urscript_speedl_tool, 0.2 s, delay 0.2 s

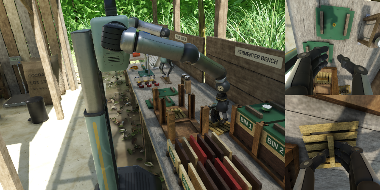R 414 656 1091, -2 100 5, -43 -5 90, 11, tips 0 -17 145, 23 12 147, 0 12 147, -23 12 147. L 158 472 1610, 0 100 1, 99 0 16, 24, tips 0 22 145, 23 -20 147, 0 -20 147, -23 -20 147. Base. Camera 690, -3 38 93, 100 8 0

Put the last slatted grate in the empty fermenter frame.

speedl(in_tool([-0.001, 0.002, -0.024, 0.00, 0.00, 0.00]), a=5) # right
rq_move(255) # right
set_thumb([0.000, 0.000, 0.000]) # right
set_index([0.000, 0.000, 0.000]) # right
set_middle([0.000, 0.000, 0.000]) # right
set_ring([0.000, 0.000, 0.000]) # right
speedl(in_tool([0.000, 0.000, 0.000, 0.00, 0.00, 0.00]), a=5) # left
rq_move(207) # left
set_thumb([0.000, 0.000, 0.000]) # left
set_index([0.000, 0.000, 0.000]) # left
set_middle([0.000, 0.000, 0.000]) # left
set_ring([0.000, 0.000, 0.000]) # left
set_base([0.000, 0.000, 0.00])
